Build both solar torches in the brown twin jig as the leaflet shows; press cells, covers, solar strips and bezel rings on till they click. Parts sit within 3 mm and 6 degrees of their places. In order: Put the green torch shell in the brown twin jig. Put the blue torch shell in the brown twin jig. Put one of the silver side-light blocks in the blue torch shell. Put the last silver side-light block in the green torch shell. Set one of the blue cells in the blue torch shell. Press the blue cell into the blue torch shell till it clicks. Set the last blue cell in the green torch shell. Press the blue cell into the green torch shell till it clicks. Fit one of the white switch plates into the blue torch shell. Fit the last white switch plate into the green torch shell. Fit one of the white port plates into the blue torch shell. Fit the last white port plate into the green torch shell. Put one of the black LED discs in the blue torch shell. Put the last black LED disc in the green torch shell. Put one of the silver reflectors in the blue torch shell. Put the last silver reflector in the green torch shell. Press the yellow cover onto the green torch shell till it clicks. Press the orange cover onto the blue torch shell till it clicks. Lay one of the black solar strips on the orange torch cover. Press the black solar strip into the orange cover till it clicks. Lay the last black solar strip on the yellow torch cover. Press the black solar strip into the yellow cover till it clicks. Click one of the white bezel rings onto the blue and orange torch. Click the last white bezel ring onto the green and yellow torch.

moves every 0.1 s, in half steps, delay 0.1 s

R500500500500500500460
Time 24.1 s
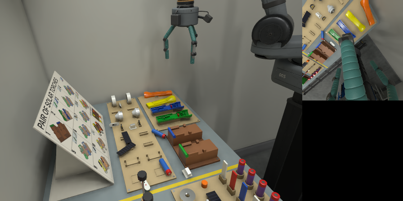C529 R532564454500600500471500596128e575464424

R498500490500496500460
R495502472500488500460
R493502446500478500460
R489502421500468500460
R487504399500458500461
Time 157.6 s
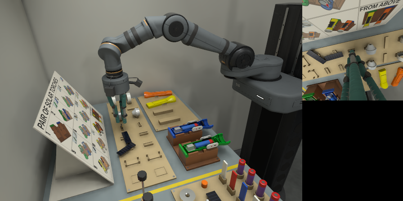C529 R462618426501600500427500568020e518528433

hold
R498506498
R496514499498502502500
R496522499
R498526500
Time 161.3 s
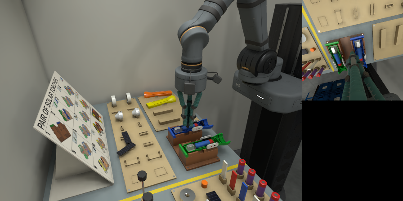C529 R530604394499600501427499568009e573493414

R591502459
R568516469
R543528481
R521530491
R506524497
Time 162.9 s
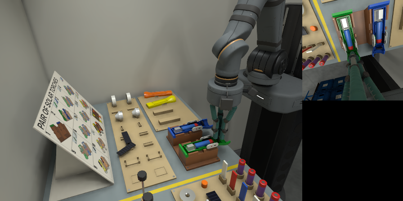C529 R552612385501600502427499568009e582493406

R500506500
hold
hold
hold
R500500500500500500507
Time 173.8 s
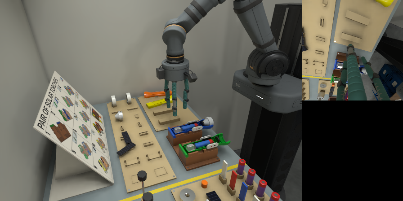C529 R517606425502600501523499597063e564499421

R391516538
R391516538499500504500
R391516538
R391516538
R391516538
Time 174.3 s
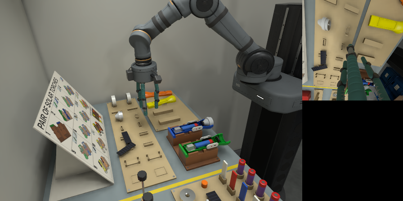C529 R488610436502600501523499597063e539511430

R398516535
R413516528
R438514520499500504500
R463512512
R482506503
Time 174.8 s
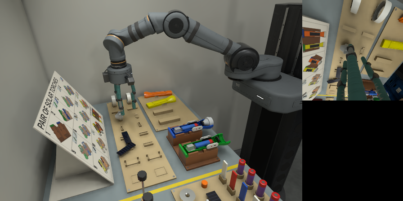C529 R464615444502600501523499597063e520528440

hold
hold
hold
R498506500
R496514501
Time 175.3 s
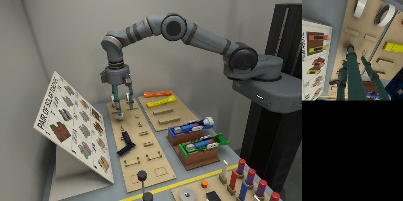C529 R461615445500600500523500597063e519529441

R496522501
R498526500
R500524500
R500516500
R500508500
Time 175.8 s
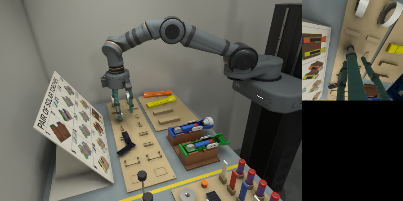C529 R461621445500600500523500597063e517532441

hold
hold
R500498500500500500483
hold
hold
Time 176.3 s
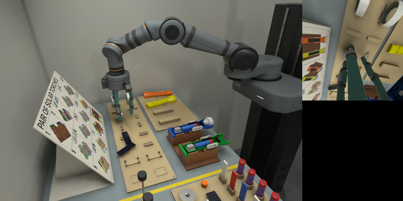C529 R461622445500600500524500597061e517533441

hold
hold
hold
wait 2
R500494500
R500484500
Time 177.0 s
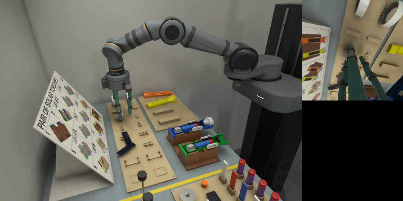C529 R461622445500600500524500597050e517532441

R502466498
R509450494
R528448485
R550454472
R576468457e564442457
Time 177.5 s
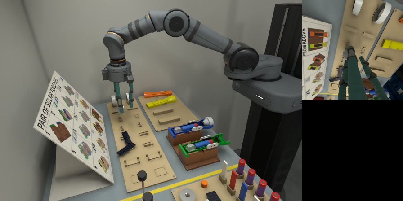C529 R465611443500600500523500597050e521526440

R595484448e577442449
R604492440e582446446
R606492440
R606492442
R604494442
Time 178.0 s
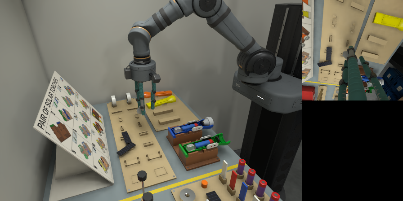C529 R491607428499600500523500597050e543509427

R604494442
R606492440499498496500
R606492440
R604492442
R604492440
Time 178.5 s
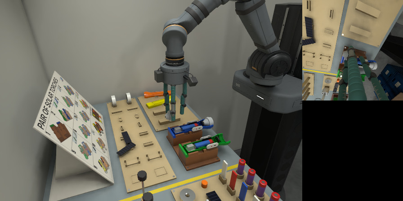C529 R520605411500600500522500597050e566499416

R604494440
R604494440
R604492442
R600496445
R591502449
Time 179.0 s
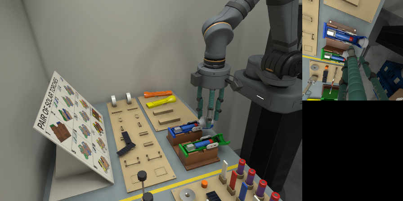C529 R548603395500600500523500597050e591493409

R569514460501500496500
R544526473
R522530486
R507524495
R500514500
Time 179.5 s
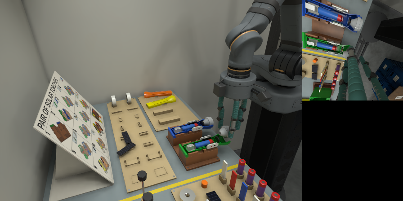C529 R562608387502600501523499597050e599493405

hold
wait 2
R500502500
R498504502
R498508502
R498510500
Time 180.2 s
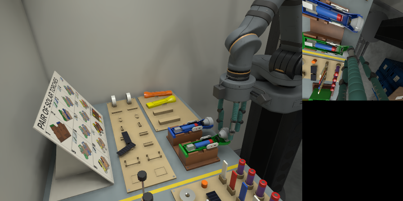C529 R562610388502600501522499597050e597493405

R500510500
R502508500
R500508500
R500510500
hold
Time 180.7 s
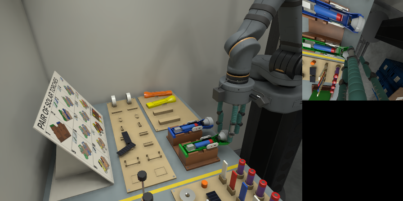C529 R562612388501600501522499597050e596494404

R500502500
hold
hold
R500500500500500500510
R500500500500500500508
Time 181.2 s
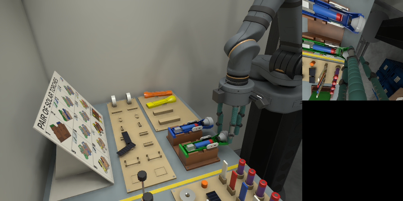C529 R562613388502600501522499597050e595494404

hold
hold
hold
hold
R500490500
R500480500
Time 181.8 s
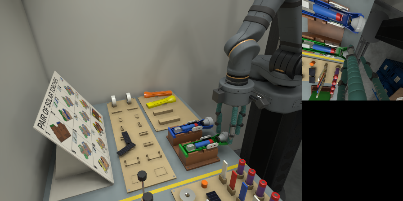C529 R562613388502600501523499597058e595494404

R496464503500498500500
R493452507500496500500
R482456523500490500500
R467470544500484500500
R448492563500476500500
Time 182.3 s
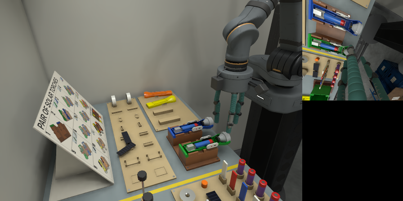C529 R559603391501600500517499599058e600492408

R434510580500468500500
R431520586500466500500
R429522589500466500500
R429520589500464500500e432516527
R429520589502464502500e430516532
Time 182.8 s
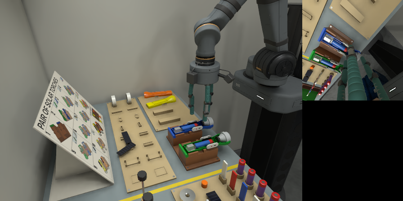C529 R541606413501600499487501599058e586492415

R431522586502464502500
R427522587500464502500
R427522589500466502500
R431520588500466502500
R431520586500464502500
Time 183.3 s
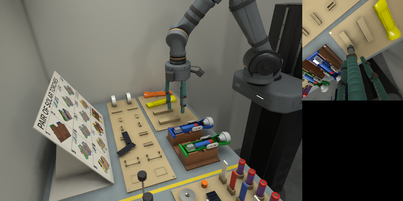C529 R522612438502600499455501589058e565497427

R429522587501464504500
R429522587501466504500
R431520586500466502500
R434518582500466502500
R441518572500470502500
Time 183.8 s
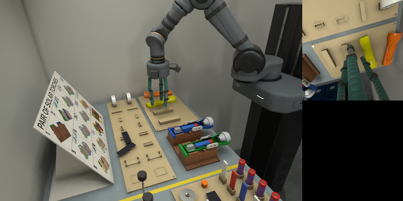C529 R503617462501600499428501569058e546505444

R456514554500478502500
R471508533501486504500
R486502514
R496500503502498502500
R500500500
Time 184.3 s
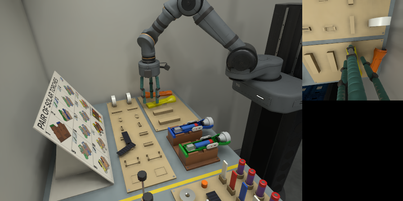C529 R494620472500600499418501558058e537510454

hold
hold
R500506498
R499514496500502500500
R499522496
R500526498
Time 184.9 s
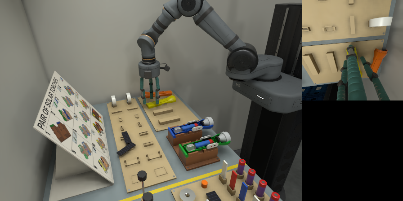C529 R494622472500600500418500558058e536511454

R500522500
R500516500
hold
R500502500
R500500500500500500479
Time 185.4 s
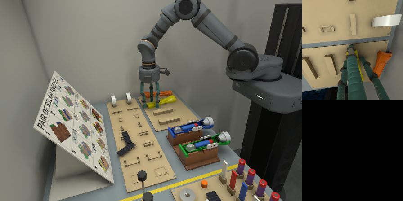C529 R494627472500600500419500558058e534514455

hold
hold
hold
hold
hold
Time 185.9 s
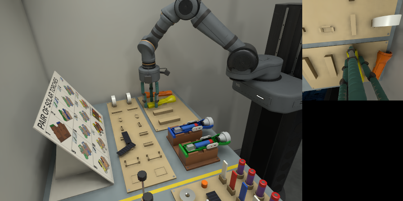C529 R494627472500600500419500558046e534514455

hold
hold
R500494500
R501486496
R507474483500502500500
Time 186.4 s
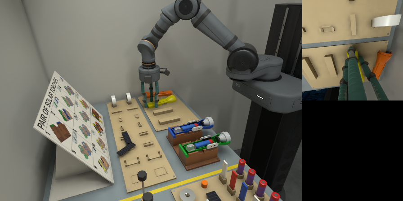C529 R494626472500600500419500558045e535513455

R512468464e525480468
R522466438500502500500e534478450
R531468414500502498500
R536470399502504498500
R537472393500504498500
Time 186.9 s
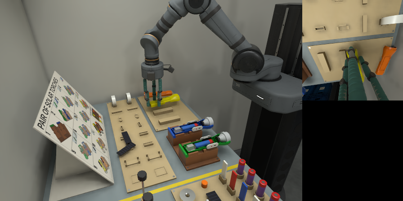C529 R498618459500600500420500560045e542507444

R539474392500504498500
R539474392500504498500
R539474392500504498500
R539474392498504498500
R539474392498504498500
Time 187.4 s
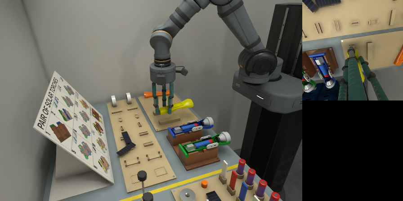C529 R509610429500600501422500563045e555501426

R539474392500504500500
R539474392500504500500
R539474392
R537474393498504498500
R537476395
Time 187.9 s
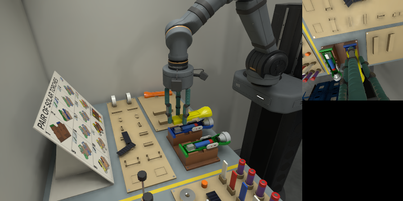C529 R520603399500600501425499566045e568498411

R534488409500502498500
R525506429500502500500
R513528457498502500500
R507540479
R501538494e494516487
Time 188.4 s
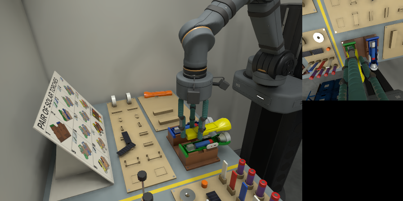C529 R527603378501600502426500568045e572500400

R500528500
R502514502
hold
hold
hold
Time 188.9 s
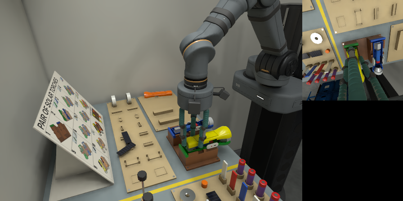C529 R528609377501600501426500568045e571502398

R498500500
R498502500500502500500
R498506500
R498508500500502502500
R500510500
R500510500
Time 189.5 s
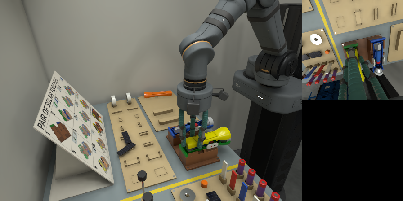C529 R527610377500600501427500569045e570503398

R500508500
R500508500
R500508500
hold
hold
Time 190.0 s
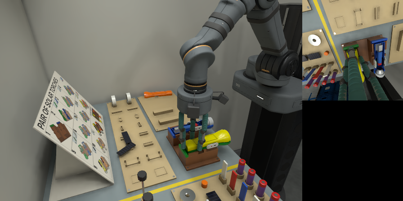C529 R527613377500600501427499569045e569503397

hold
R502504500
R502506500498500502500
R502508500499500504500
R502512500499500506500
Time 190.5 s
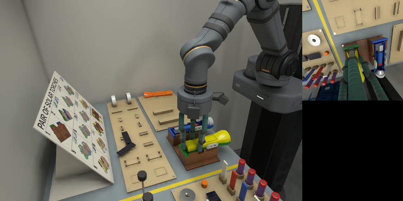C529 R527613377500600500427500569045e569503397

hold
hold
R502514500498500502500
R502516500499500504500
R504516499499500504500
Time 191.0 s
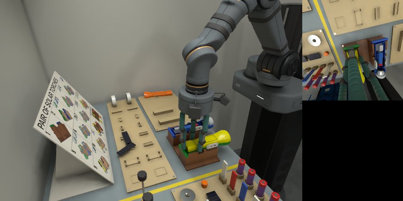C529 R527613377498600500428498569045e570503397

hold
hold
R502508500
R502502500500500500515
hold
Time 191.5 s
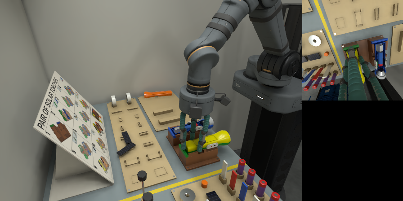C529 R527613377496600500428497569045e571503397

R500500500
hold
hold
hold
R500492500
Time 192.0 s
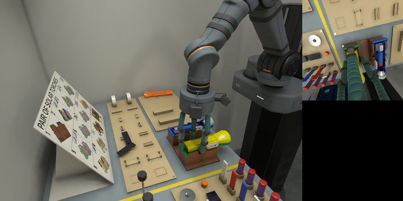C529 R527613377496600500427498569060e571503398

R500480502500502500500
R499470508500506500500
R499466518500514498497
R499474541500532498500
R494488564498548498500
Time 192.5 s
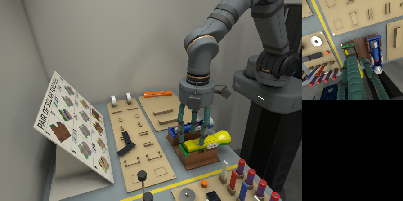C529 R527607380496600500434498575057e574500400

R493500578498558498500
R493508584498564498500
R494512588500566498500
R492510588500566498500
R492510588500566498500
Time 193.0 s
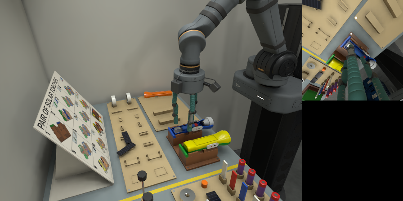C529 R526608402497600499486500599057e574498410

R492510588500566498500
R492510588500566500500
R492510588500566500500
R494510586500566498500
R492510586500564498500
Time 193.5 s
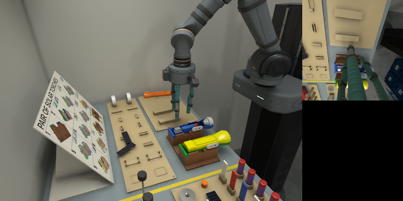C529 R524610426498600499548502588057e570497421

R492510588500564498500
R492510588500566500500
R492510588500566500500
R494510588502566498500
R492510588502566498500e481516544
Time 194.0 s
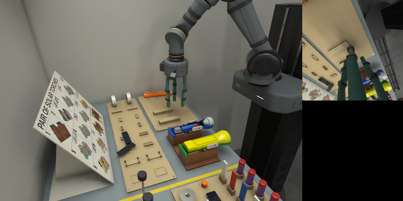C529 R522613450499600499591502542057e564499434

R492510588500566500500
R494510586500566500500
R492510588502566500500
R492510588502566500500
R494510586500566500500
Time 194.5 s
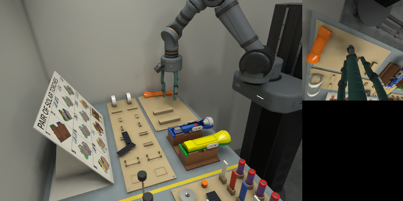C529 R520616475500600499598500479057e558504448

R494510586500566500500
R492510586502564500500
R493510580502560500500
R494512572502554500500
R496510551500538500500
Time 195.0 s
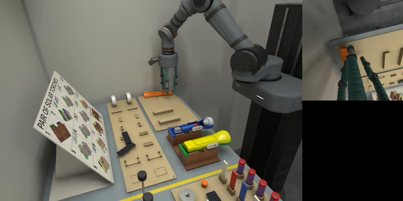C529 R518619498500600500568499427057e552509463

R497508531500522500500
R498504512502510500500
hold
R500500498
R502500500500500502500
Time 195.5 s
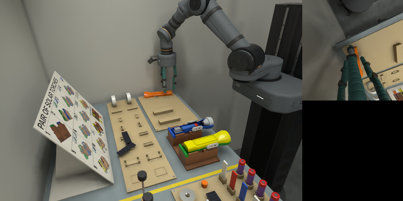C529 R518620504501600500556499417057e550512469

hold
R500500500
hold
R498506498500500498500
R497514496
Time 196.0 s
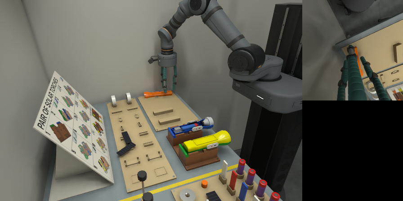C529 R518620504500600500556500417057e551512469

R498522498
R500526498
R502522498
R502516498
hold
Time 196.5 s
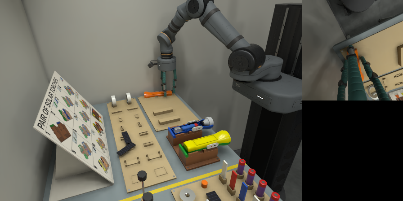C529 R518626503501600500556499417057e549515470

hold
hold
R498500500500500498480
hold
hold
hold
